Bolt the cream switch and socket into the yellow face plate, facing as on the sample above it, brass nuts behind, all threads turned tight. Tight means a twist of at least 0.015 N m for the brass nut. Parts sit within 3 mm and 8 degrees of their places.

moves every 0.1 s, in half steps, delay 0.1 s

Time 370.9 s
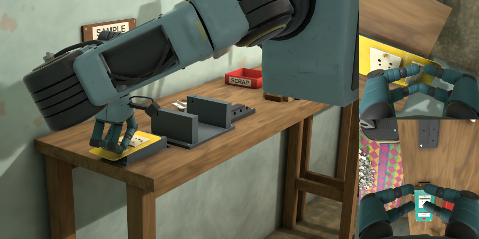C518 R565572621500600500421500561014t519485609i519515609m481515609r481485610e637518591 L466602513493599510469507405005t519514609i519493608m481495607r481505607e464546435

Lm500513488
L508502503r500487488
hold
R505502502 L503500501
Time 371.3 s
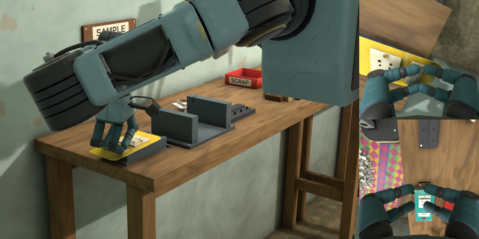C518 R565572621500600500421500561014t519485609i519515609m481515609r481485610e637518591 L466602513493599510469507405004t519514609i519494608m481495607r481505607e464546435

hold
Lm500512488r500488488
Lm500511488r500489488
hold
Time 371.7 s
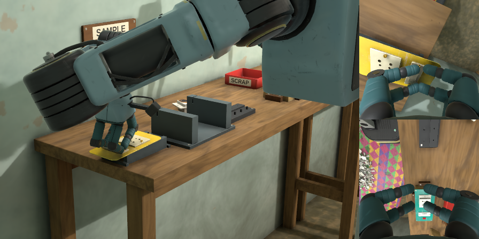C518 R565572621500600500421500561014t519485609i519515609m481515609r481485610e637519590 L466602513493599510469507405004t519514609i519493608m481495606r481505606e464546434

Lm500510489r500490489
R501504502 Lt500487489m500509489r500491489
Lt500488491i500514488m500507491r500493491
Lt500494496i500507495m500500497r500500497
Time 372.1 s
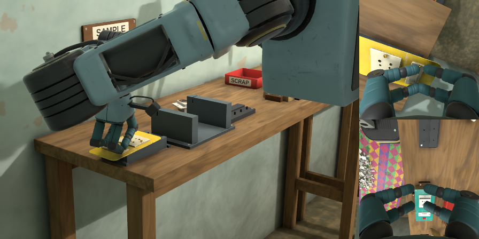C518 R565572621500600500421500561014t519485609i519515609m481515609r481485610e637518590 L466602513493599510469507405005t519514610i519493608m481495604r481505604e464546434

L505500502t500501500i500499500m500494501r500506501
L505498502t500503500i500497500m500491502r500509502
L505494502t500504500i500496500m500492502r500508502
L503492501t500503500i500495500
